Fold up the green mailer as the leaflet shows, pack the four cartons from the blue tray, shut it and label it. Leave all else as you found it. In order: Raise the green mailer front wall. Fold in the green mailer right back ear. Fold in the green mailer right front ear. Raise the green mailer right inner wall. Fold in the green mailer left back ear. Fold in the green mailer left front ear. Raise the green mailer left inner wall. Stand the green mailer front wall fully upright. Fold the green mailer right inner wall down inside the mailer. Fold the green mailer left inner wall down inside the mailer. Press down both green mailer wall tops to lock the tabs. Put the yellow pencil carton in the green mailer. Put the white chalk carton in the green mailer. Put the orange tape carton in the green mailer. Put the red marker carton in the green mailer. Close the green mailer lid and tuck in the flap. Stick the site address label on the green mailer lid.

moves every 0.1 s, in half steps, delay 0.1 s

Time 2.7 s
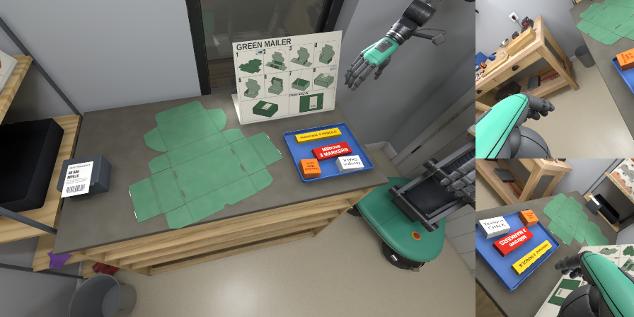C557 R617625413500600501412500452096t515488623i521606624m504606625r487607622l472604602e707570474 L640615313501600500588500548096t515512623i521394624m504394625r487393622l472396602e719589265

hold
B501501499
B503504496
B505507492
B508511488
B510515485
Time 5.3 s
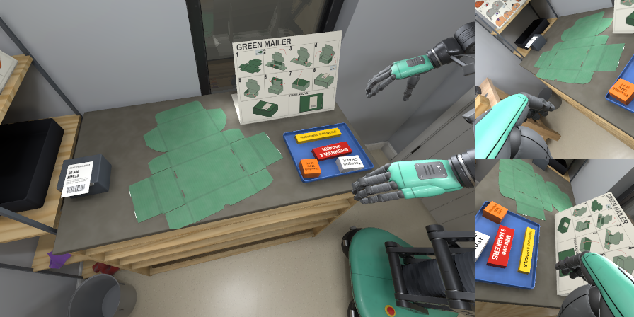C557 R631625393500600500402500519096t515488623i521606624m504606625r487607622l472604602e738570387 L584615301500600500598500482096t515512623i521394624m504394625r487393622l472396602e618589215

B548560434
B548560434
B547559433
B547559433
B547559434
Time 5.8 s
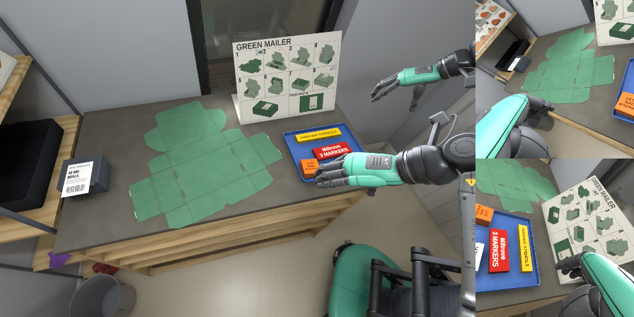C557 R632625384500600500411500545096t515488623i521606624m504606625r487607622l472604602e732570345 L561615308500600500590500455096t515512623i521394624m504394625r487393622l472396602e567589216

B546558435
B546557436
B545556438
B544555439
B542554440
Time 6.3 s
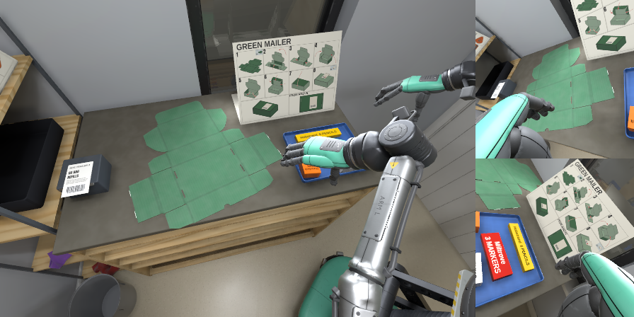C557 R630625376500600500423500563096t515488623i521606624m504606625r487607622l472604602e722570319 L545615318500600500578500437096t515512623i521394624m504394625r487393622l472396602e535589225

B541552442
B539550445
B537548447
B536547449
B534544451
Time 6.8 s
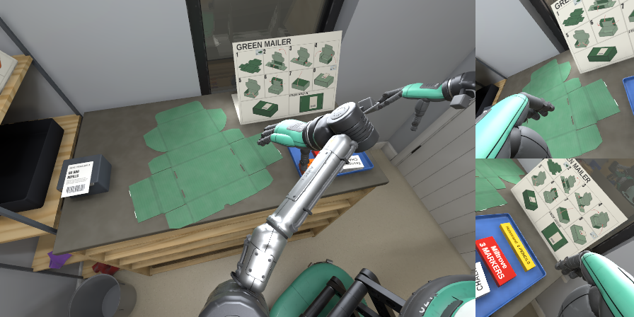C557 R627625369500600500439500579096t515488623i521606624m504606625r487607622l472604602e701570290 L531615331500600499562499421096t515512623i521394624m504394625r487393622l472396602e497589245

B532541454
B529539458
B527536461
B525533464
B523530467
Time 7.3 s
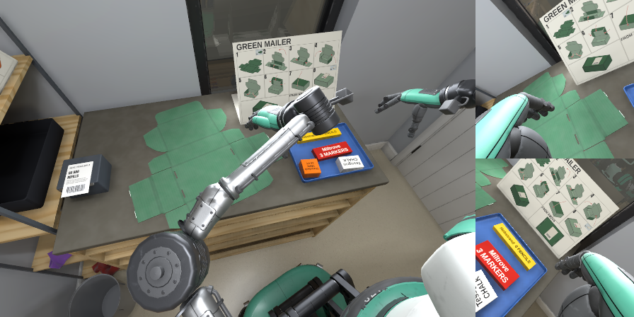C557 R624625364501600500452500588096t515488623i521606624m504606625r487607622l472604602e685570275 L524615342500600499549499413096t515512623i521394624m504394625r487393622l472396602e476589263

B520527471
B517523474
B515520478
B512517482
B510514486
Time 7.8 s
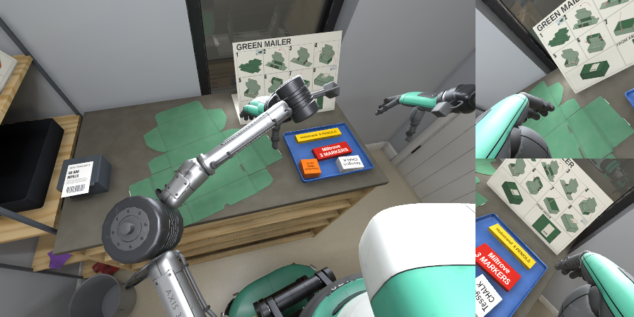C557 R623625362501600500460500592096t515488623i521606624m504606625r487607622l472604602e676570268 L520615348500600499541499409096t515512623i521394624m504394625r487393622l472396602e467589273

B507510490
B504506493
hold
hold
hold
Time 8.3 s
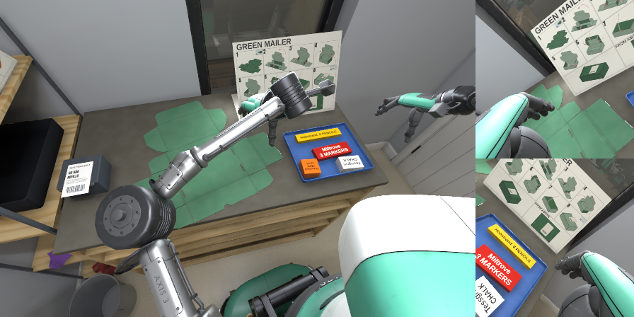C557 R622625361501600500462500593096t515488623i521606624m504606625r487607622l472604602e672570265 L519615350500600499538499408096t515512623i521394624m504394625r487393622l472396602e463589277

hold
hold
hold
Ri499500500m500493500r500499500
Ri497500500m500467494r500480501l501492504
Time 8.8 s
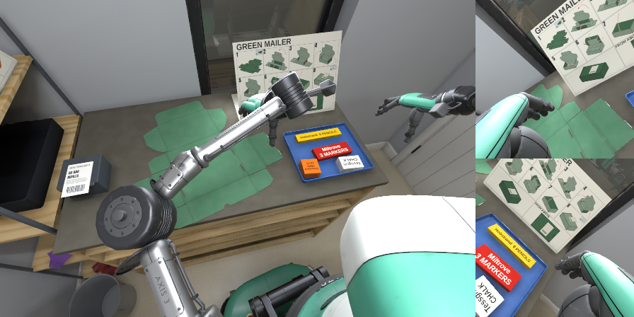C557 R622625361500600500462500593096t515488623i521606624m504604625r487606622l472604602e672570265 L520615350500600499538499408096t515512623i521394624m504394625r487393622l472396602e463589277

Ri495500500m501445473r501448487l503463506
Rm502451457r502438457l507439486
Ri497500500m502474462r502461448l506448460
Rm501493480r502488463l504476456
Rm500498493r501499488l500496474
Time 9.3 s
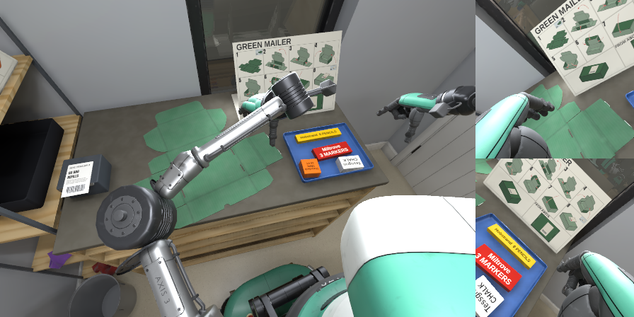C557 R622625361500600500462500593071t515488623i515605624m506544580r490540571l479538571e672570265 L520615350500600499538499408096t515512623i521394624m504394625r487393622l472396602e463589277

Rm500500495r500500498l500501492
Rt500502501i500493502m500500496r500500497l500501496 L492502498t500498501i500502501m500503500r500503500l500502501
Rt500508501i500488501 L456518494498504501500t500492501i500508501m500508500r500508500l500506503
Rt500512501i500485498 L417534487497506502500t500489501i500511501m500512500r500512500l500508504
Rt500513501i500489494 L396544483495508503500t500488500i500512500m500512500r500512500
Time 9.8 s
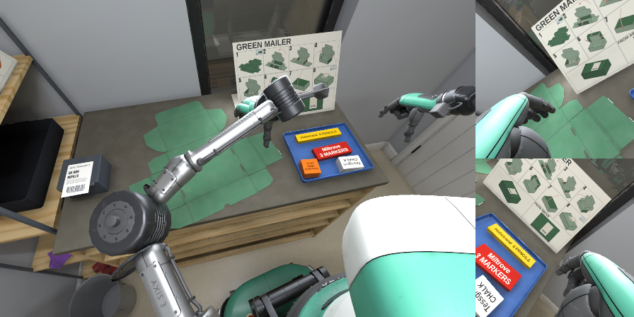C557 R623625361500600500462500593059t515494624i515592625m506544575r490540566l478539560e672570265 L511619349499600498536499407086t515504624i521403626m504402625r488402622l472401605e457592273

Ri500489487 L395544481495508503500t500488500i500511500m500512500r500512500l500505502e436524440
Ri501489485 L399544484495508503500t500496500i500501500m500501500r500506500l501506503e442522439
Rt500501497i501490489 L399544484495506503500t500484500i500508500m500505500r500506500l501509503e448522438
Rt500505493i501491496 L399546484495506503500t500496500i500504500m500505500e457524440
Rt500511485i500497499 L397542485495508503500m500505500e461520439
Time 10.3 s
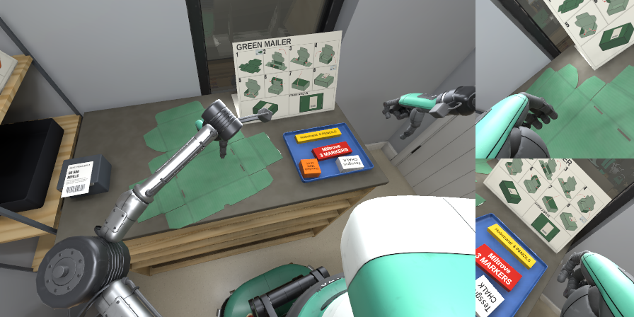C557 R622625361500600500462500593040t515504624i516575608m506544575r490540566l478539560e672570265 L486630344496600494530496405060t515488625i521414626m504412625r488414622l473411609e444597260

Rt500511484i500497500 L397544485495508503500t500496500i500503500e467518441
Rt500509489 L399546484495508503500t500501500i500501500m500501500e472518447
Rt501507496i500499500 L400542486495508503500e477514446
Rt500503500i501495498m500500499r500500499l500500499 L399546484495506503500e482514455
Rt500500499i500499500m500500499 L400542486497506502500e485512455
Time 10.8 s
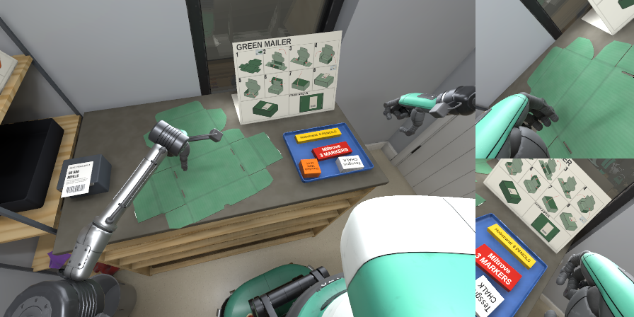C557 R622625361500600500462500593021t516520607i517570607m506544574r490540566l478539560e672570265 L455643340493599489523491403058t515489624i521417626m504416625r488415622l473413610e435603242

Rt500500499i500499500 L400546486495508503500e488512461
Rt501506498i501496499m500500498r500501498l501500499 L400544486495508503500
Rt501501500i500502500m500500501r500500501l501500500 L401546483495508503500
Rt501501500r500500501 L401544483495508503500
Rl500500501 L407540481497506502500
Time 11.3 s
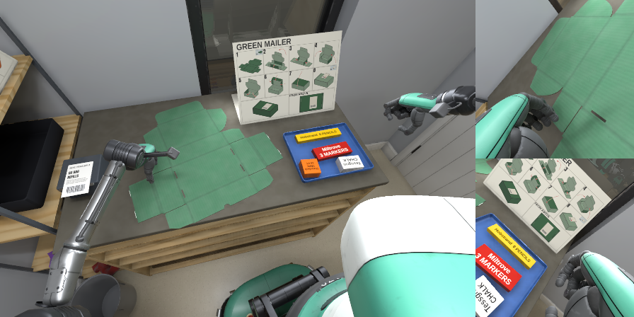C557 R622625361500600500462500593019t517522606i517570607m506544574r490540566l479539559e672570265 L428656335490598485516487402058t515490624i521417626m504416625r488415622l473413610e432606234

L443526487
L481508495
hold
L503498501499500503500
hold
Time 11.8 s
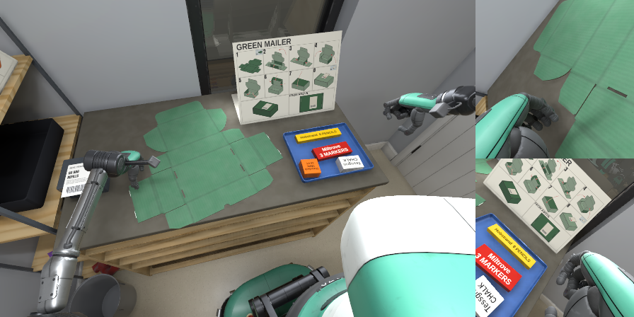C557 R622625361500600500462500593020t517523606i517571607m506544575r490540566l479539560e672570265 L421659333489598484515486402058t515490624i521417626m504416625r488415622l473413610e432607233

hold
hold
R500500500
R499502505
R497504511501498502500e506516513
R494506518e508526521
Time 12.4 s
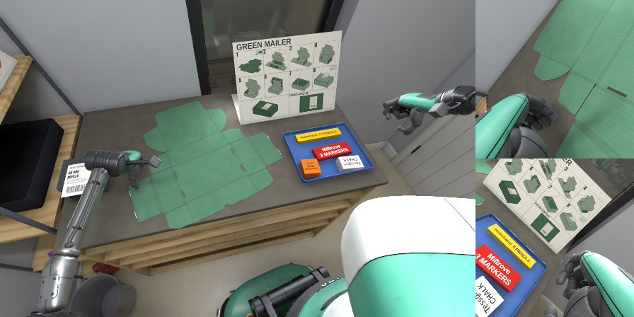C557 R622625362500600500462500593020t517523606i517571607m506544575r490540566l479539560e672570266 L421659333488598484515486402058t515490624i521417626m504416625r488415622l473413610e432607233

R491510524501498502500e509534527
R487516529500496504500e507540535
R483518534500496504500e508546540
R479522538500496504500e504552549
R475526543500496504500e498556555
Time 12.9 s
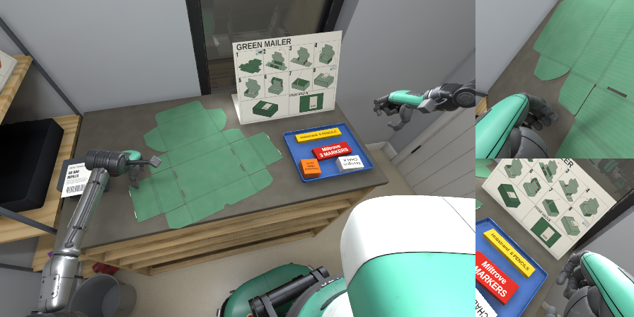C557 R618630370496600500459498591020t517523606i517571607m506544575r490540566l479539560e675582277 L421659333488598484515486402058t515490624i521417626m504416625r488415622l473413610e432607233

R467530546500494504500e492566561
R457532549500494504500
R448534550499494503500
R438540549498494501500 L499500498
R428542548498494501500
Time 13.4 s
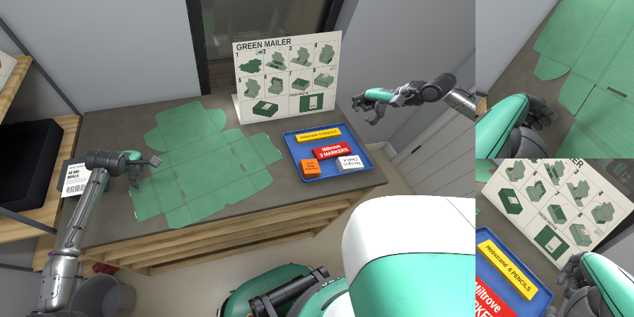C557 R606639384493600498454498589020t517523606i517571607m506544575r490540566l479539560e669601295 L421659333488598484515486402058t515490624i521417626m504416625r488415622l473413610e432607233

R419542544497494502500
R409542539497494502500
R399540533497492499500
R392538526496492498500
R385534518498492497500
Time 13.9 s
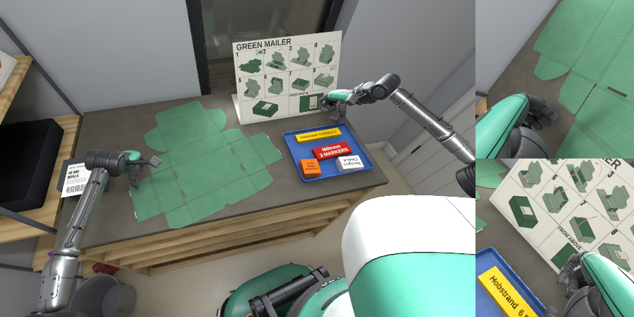C557 R584649393493600494449501586020t517523606i517571607m506544575r490540566l479539560e655616310 L421659333488598484515486402058t515490624i521417626m504416625r488415622l473413610e432607233

R381530509497490495500e408540549
R382524501497490495500e404536542
R382520494499490494500e403530533
R385516488499490494500e406522526
R390512480499492494500e409516520
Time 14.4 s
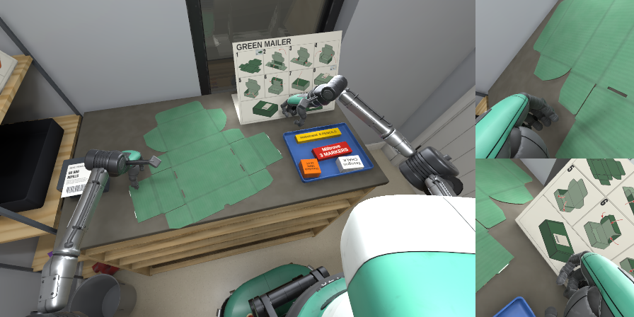C557 R549657394499599489441508580020t517523606i517571607m506544575r490540566l479539560e625627324 L421659333488598484515486402058t515490624i521417626m504416625r488415622l473413610e432607233

R399508477499492491500e415510514
R407502474500492493500e421506508
R418502472500492493500e429504503
R431498474501494495500e440502501
R442498477501494495500e451500499
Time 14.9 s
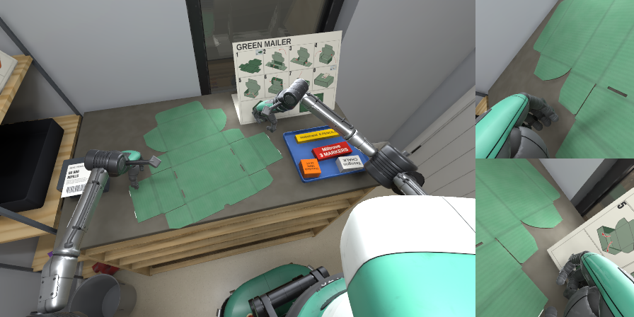C557 R526658387506599489436513576020t517523606i517571607m506544575r490540566l479539560e604628326 L421659333488598484515486402058t515490624i521417626m504416625r488415622l473413610e432607233

R455498480e461500498
R467498485501496497500
R480498491
hold
hold
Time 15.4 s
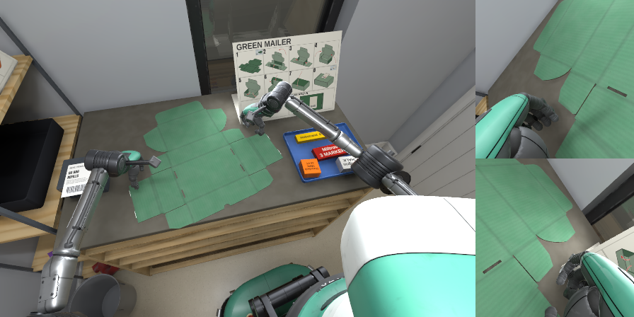C557 R518658384509599489434514574020t517523606i517571607m506544575r490540566l479539560e598628325 L421659333488598484515486402058t515490624i521417626m504416625r488415622l473413610e432607233

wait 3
R502498499
hold
hold
R504526502 L502522496
R505554504502502499500 L503542493500502500500
R505562504 L504542495
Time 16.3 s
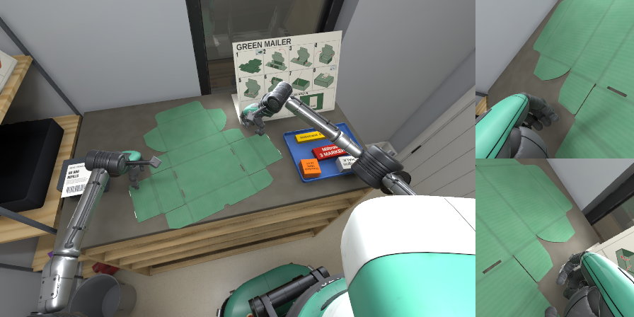C557 R519662384509599489435514574020t517523606i517571607m506544575r490540566l479539560e598630325 L421663333488598484514486402058t515490624i521417626m504416625r488415622l473413610e432608232

R504550502 L503528498
R502538499 L502514499
R501528497
R499516498 Li501498500
hold
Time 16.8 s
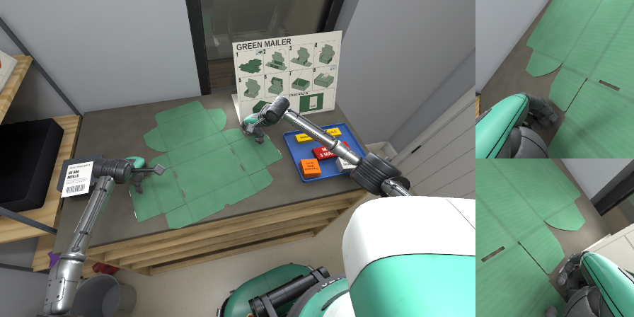C557 R519671385509599490435513575019t517523606i517571606m506544575r490540566l479539560e599633323 L422667332488598485514487402058t515490624i520417625m504416625r488415622l473413610e432609232

Ri500500502
hold
R500510496i500501503 L502508499
R497508488i499501503 L510508497
R493506474 L515510493i502498500
R496506455496506498500 L506510491497506499500
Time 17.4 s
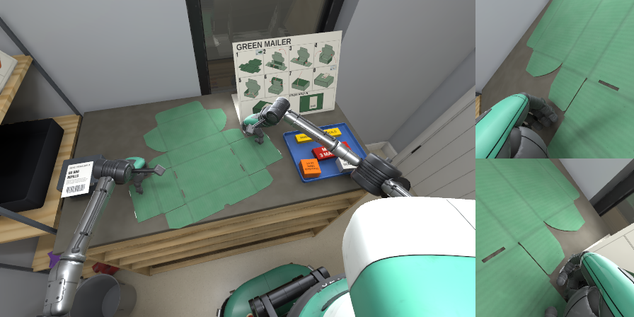C557 R519671383508599491435512575019t517523606i517571607m506544575r490540566l479539560e600634323 L423667332488598486514487402059t515490624i520416625m504416625r488415622l473413610e432609231

R501508443496512498500i500501502 L497510490497514499500i502500501
R503508440498514497500 L489510490497516499500e498494492
R506508440498514497500 L485510490497516499500
R504508441497514499500 L482510490495516499500i501504500
R502508441497514499500 L480510491495514499500i500505500
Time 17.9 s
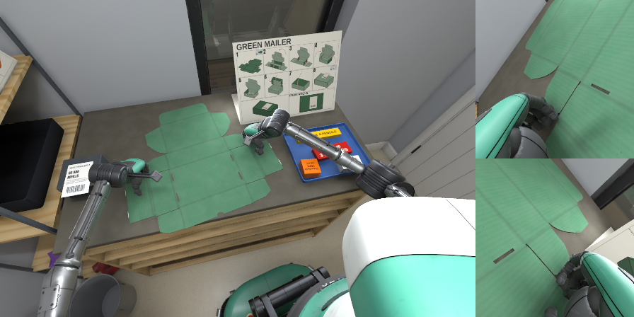C557 R519671371507599490443512581020t517523606i517572608m506544575r490540566l479539560e604639320 L421667331486598488504488401060t515490624i522412626m504416625r488415622l473413610e432609229

R501508439496514498500 L481510493496514500500i500506500
R501508439496514498500 L483510491496516500500
R499508437498514497500i500499501 L485510490496516500500i499505500
R501508443498514497500 L483510491498514501500
R508500474e506500499 L475506501498508501500
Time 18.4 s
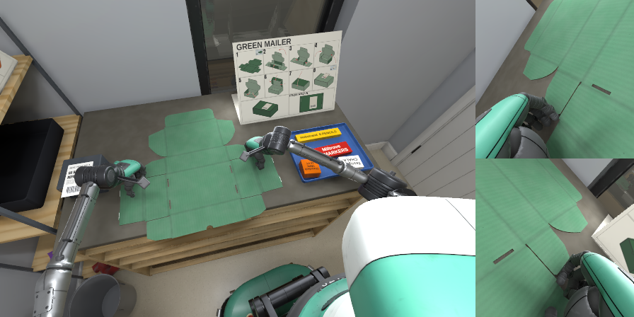C557 R520671354505599489456512589020t517523606i517571608m506544575r490540566l479539560e607644316 L417667329485598489488488401059t515490624i522416625m504416625r488415622l473413610e432609228

R515488505 L470494511496502500500
R507456508499500498500 L485462514496504500500
R493430485503500501500i500500499 L510434508497508499500i499499500
R475444447510498505500 L546446503498516497500i500497500
R458478415514496508500 L573478501499526494500
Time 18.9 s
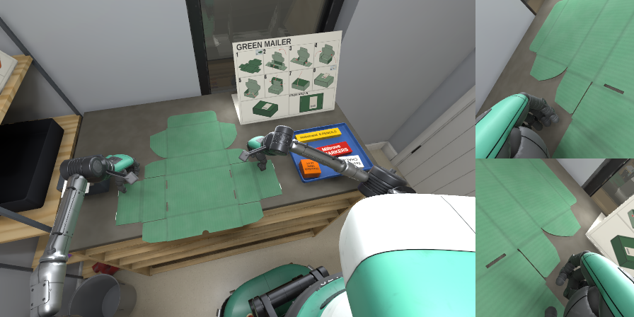C557 R520661351505599491458511590019t517523606i517571608m506544575r490540566l479539560e606642318 L415658331485598489482486403057t515490624i521419625m504416625r488415622l473413610e432607232

R451500403515494510500 L586500504499530494500
R449504404517494509500 L586504507499530494500e501500506
R450504406517496509500 L587506506498532492500e503500512
R450502406517496509500 L587504506499532491500
R451502403517496509500e453510484 L589504507499532491500
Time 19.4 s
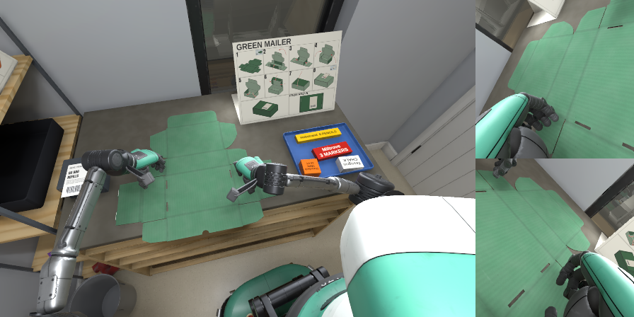C557 R507661327497600506454493588019t517523606i517571608m506544575r490540566l479539560e596647313 L438658333488599491455487412058t515490624i521416625m504416625r488415622l473413610e433608234

R449504404515494510500 L589506507498530492500
R450502406515494510500 L589506507498530492500
R451504408517496509500 L582506509498528492500
R450504406517496509500 L551502504500518496500
R453502411515496510500e437490477 L519500500
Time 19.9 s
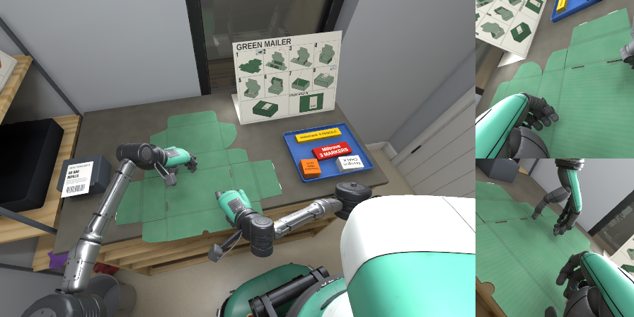C557 R493662302488597521451475584019t517523606i517571608m506544575r490540566l479539560e581649306 L461660335493599492432489428058t515490624i521416625m504416625r488415622l473413610e435611241

R471500445510496505500e460484492
R490500483
hold
R502500503498500501500
hold
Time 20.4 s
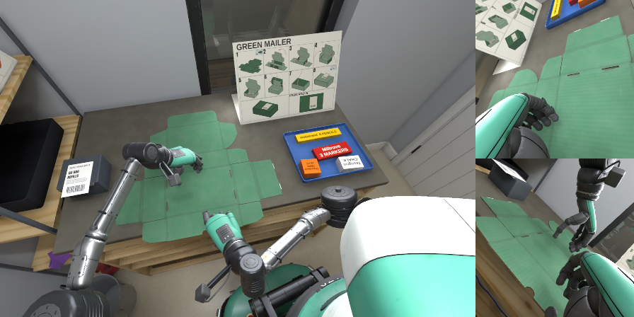C557 R487662293484595527451469581019t517523606i517571608m506544575r490540566l479539560e575647305 L462659335493599493431490428058t515490624i521416625m504416625r488415622l473413610e435611241

Le497482499
Le496466500
R502500499 Le497464502
Le498468504
Le499468503
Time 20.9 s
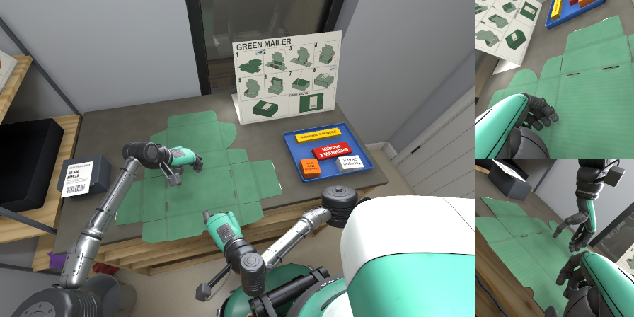C557 R487662293484595527451469581019t517523606i517571608m506544575r490540566l479539560e576648305 L462659335493599493431490428058t515490624i521416625m504416625r488415622l473413610e434604241

hold
hold
hold
hold
R500528507504500502500 L502524503
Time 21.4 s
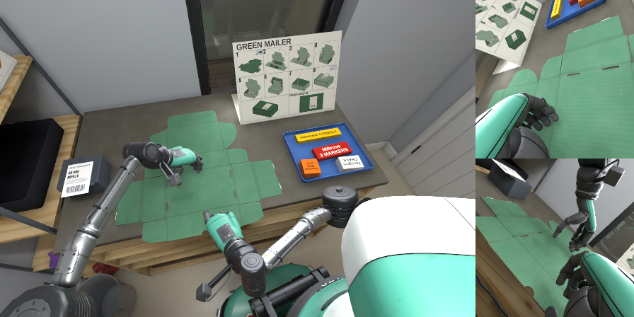C557 R487662293484595527451469581019t517523606i517571608m506544575r490540566l479539560e576647305 L462659335493599493431490428058t515490624i521416625m504416625r488415622l473413610e434601241

R501556513508500505500 L503546505497500499500
R500558519508498505500 L504546502e503510510
R499542522505498504500 L501528502500500500500
R497522525502500503500e513496511 L499514498
R495504526
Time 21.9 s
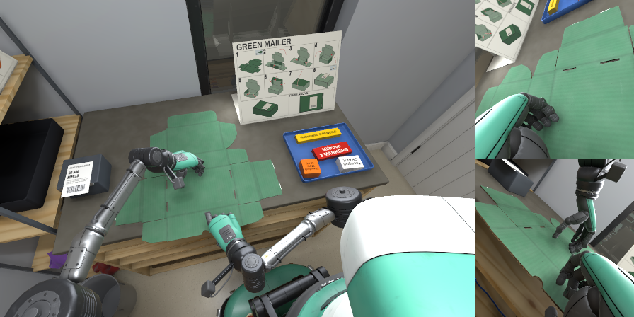C557 R487672297481593531451464579019t517523606i517571608m506544575r490540566l479539560e581650305 L462667336493600492431490428057t515490624i522418625m504417625r488415622l473413610e435603243

R495490519499500498500
R498476508495500496500 Li499498501m500498501
R499462505490500495500t499501500
R496454509485500490500 L499514498
R494452520482500490500 Li499497500
